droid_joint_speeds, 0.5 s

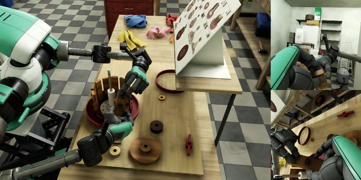R joints 120 75 -93 94 151 -61 45, 535 -205 246, -29 95 -14, 87 20 -44, 17, tips 15 25 124, 15 69 125, 7 45 63, -10 43 56, -22 42 51. L joints 93 12 -56 67 137 -54 -19, 542 -156 279, -48 -75 -45, -46 65 -60, 7, tips 15 -33 124, 24 -55 126, 6 -55 125, -10 -41 59, -21 -40 54. Torso joints 153. Base. Camera 652 -749 826, -8 75 -66, 99 10 -1

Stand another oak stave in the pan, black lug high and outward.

[-0.08, -0.10, 0.11, -0.28, -0.02, -0.32, -0.58, 0.53, -0.001, -0.044, 0.000, 0.000, 0.042, 0.000, 0.000, -0.002, 0.018, 0.001, -0.004, 0.015, 0.001, -0.004, 0.013, 0.06, 0.02, -0.04, -0.01, -0.03, -0.12, 0.01, 1.00, 0.000, 0.000, 0.000, 0.000, 0.000, 0.000, 0.000, 0.000, 0.000, -0.001, -0.002, -0.003, -0.001, -0.004, -0.006, 0.000, 0.000, 0.000, 0.000]
